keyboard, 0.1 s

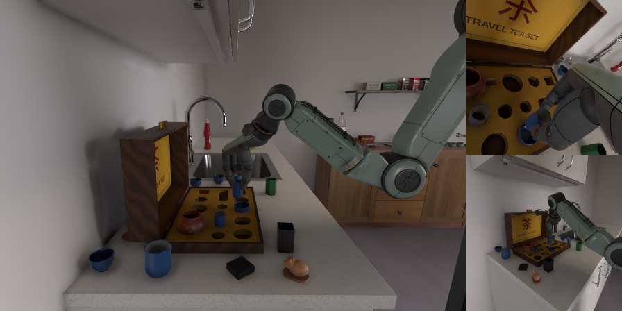R 12 239 666, 1 100 1, -68 0 73, 12, tips 20 34 148, 21 77 150, 8 54 76, -14 52 67. Base. Camera 354, 0 23 97, 100 0 0

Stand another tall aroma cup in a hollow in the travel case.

> a15 f7 s8 x12
